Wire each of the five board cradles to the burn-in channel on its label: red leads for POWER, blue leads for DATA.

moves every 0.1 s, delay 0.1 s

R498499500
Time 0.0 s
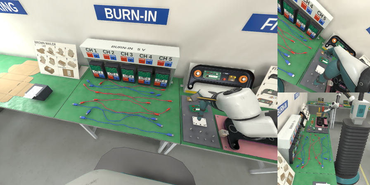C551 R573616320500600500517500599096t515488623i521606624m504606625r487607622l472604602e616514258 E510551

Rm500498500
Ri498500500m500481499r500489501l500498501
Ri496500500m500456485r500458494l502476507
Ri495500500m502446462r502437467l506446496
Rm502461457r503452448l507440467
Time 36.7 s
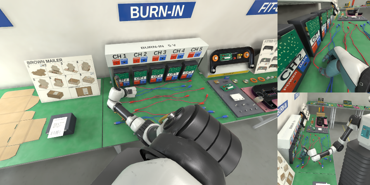C549 R491669398487577563598500519010t516529624i515565625m506543574r490540566l478539559e518631298 E451549

Rt498500500
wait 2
R500500496
R501500493t497499500
R502500489
R503500486
R503500483t496499500
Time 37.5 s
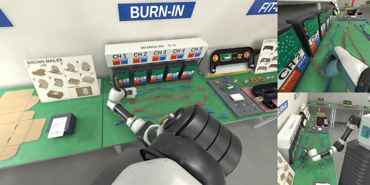C549 R491669396487576563598500519010t516529624i515565625m506543574r490540566l478539559e519632296 E451549

R503500480
R504500478
R504498479t499500500
R504498479t502500500
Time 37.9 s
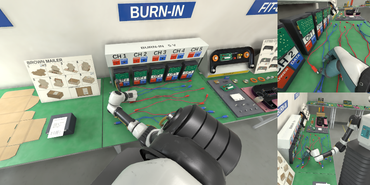C549 R493669388488577563598500519011t513528624i515565625m506543574r490540566l478539559e522634289 E451549

R503499479
R503499480
R504499481
R503498485
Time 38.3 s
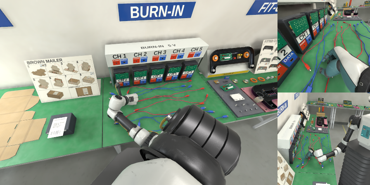C549 R494669381488577563598500519011t515528624i515565625m506543574r490540566l478539559e525636283 E451549

R502498488
R501498493
R500499497
hold
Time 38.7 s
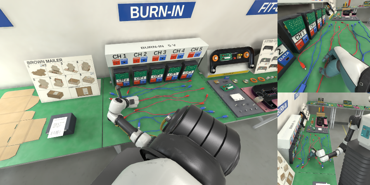C549 R495669377488577563598500519011t515528624i515565625m506543574r490540566l478539559e526637280 E451549

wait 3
R499498499
hold
hold
R499499500
hold
hold
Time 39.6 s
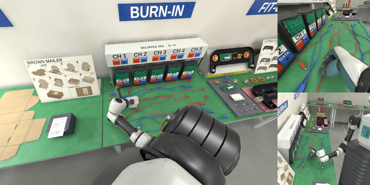C549 R495669377488577563598500519011t515528624i515565625m506543574r490540566l478539559e526637281 E451549

R500495499
R500493499
R500494499501497500500
R500496499500494500500
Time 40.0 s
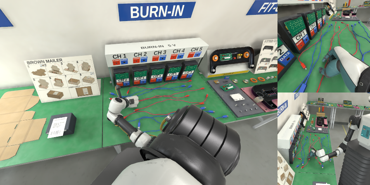C549 R495668377487577563598500520011t515528624i515565625m506543574r490540566l478539559e526637280 E451549

R501497499500489500500
R501497500500485500500
R501498501500479500500
R501498502500474500500
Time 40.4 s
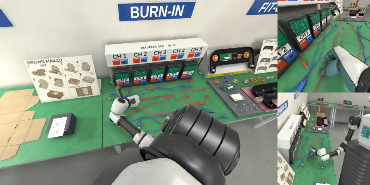C549 R495668377477577560594500535011t515528624i515565625m506543574r490540566l478539559e534637278 E451549

R502497502501472500500
R501497501501471500500
R501497502500471500500
R500497502500471500500
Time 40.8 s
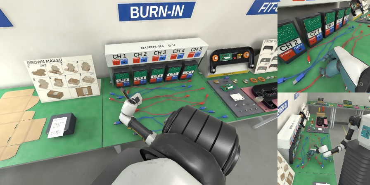C549 R494667378456577547573500568011t515528624i515565625m506543574r490540566l478539559e552635278 E451549

R500497502500471500500
R500497502500471500500
R500497503500471500500
R499497503500472500500
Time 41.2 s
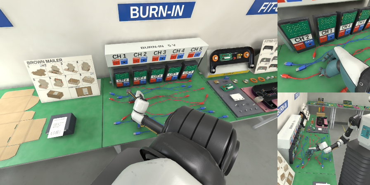C549 R494667378442577527541500591011t515528624i515565625m506543574r490540566l478539559e569626286 E451549

R499498503500471500500
R499498504500472500500
R499498504500473500500
R498497503500474500500
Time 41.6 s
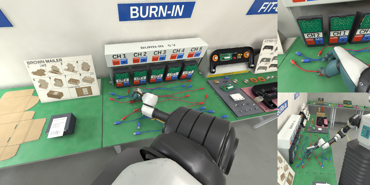C549 R493666379436577502503500600011t515528624i515565625m506543574r490540566l478539559e580615297 E451549

R498498503500476500500
R498498502500479500500
R499498502500481500500
R498498502500482499500
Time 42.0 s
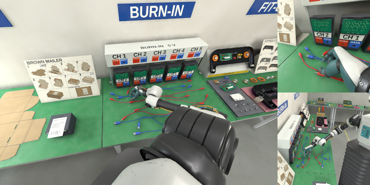C549 R493666379438576483472499596011t515528624i515565625m506543574r490540566l478539559e582606308 E451549

R498498502500482499500
R497498501500481499500
R497498501500479500500
R496497501500475500500
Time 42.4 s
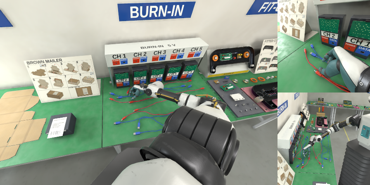C549 R492666380445577468450500586011t515528624i515565625m506543574r490540566l478539559e579602316 E451549

R496497502500472500500
R495496502500471500500
R495497502500472500500
R495498501500475500500
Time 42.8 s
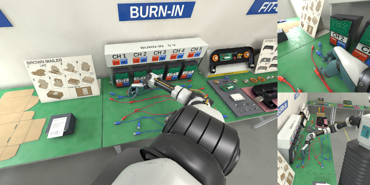C549 R492666380460577450422500562011t515528624i515565625m506543574r490540566l478539559e565606323 E451549

R496498500500479500500
R497498499500484499500
R499498499500490499500
hold
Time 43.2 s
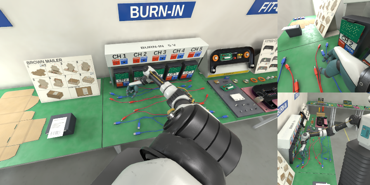C549 R491665380474577441408500540011t515528624i515565625m506543574r490540566l478539559e551608328 E451549

hold
hold
R500498498
R500498498501500500500t500501500
